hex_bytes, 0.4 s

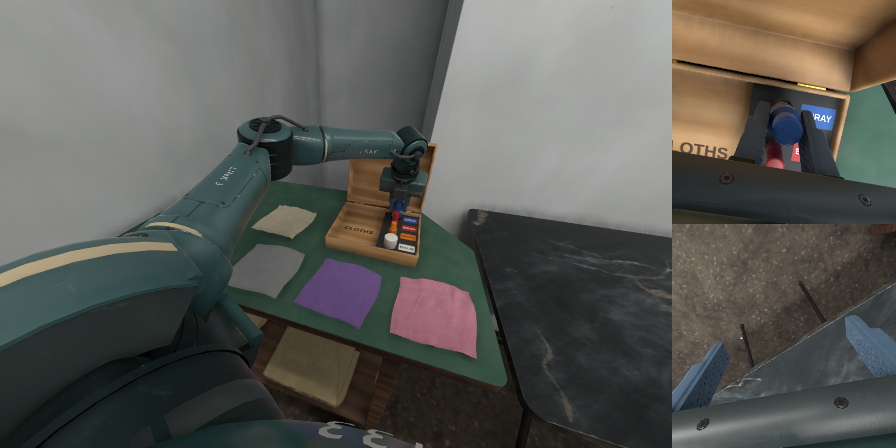R 532 231 -91, 0 100 0, -75 0 66, 110. L 184 339 566, 12 94 33, 93 1 -36, 27. Base. Head 41 35. Camera 412, 0 58 81, 100 0 0

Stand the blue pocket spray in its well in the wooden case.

8008008008008008000007FE7FB851800800800C99800800800800800
